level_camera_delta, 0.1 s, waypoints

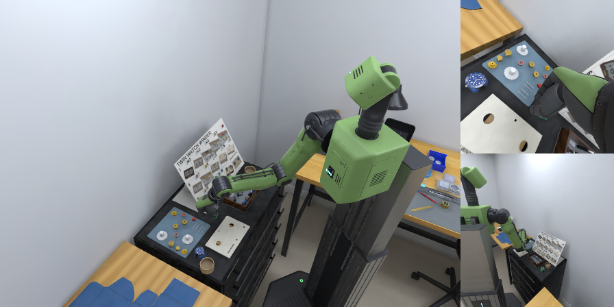R -74 1170 919, 22 97 -3, -91 22 35, 7, tips 15 31 125, 15 63 125, 7 44 74, -10 41 66. Base. Camera 2147, 1 66 76, 100 -2 0

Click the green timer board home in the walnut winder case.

R500503504501507494501t500500500i500500500m500500500r500500499 B500500500
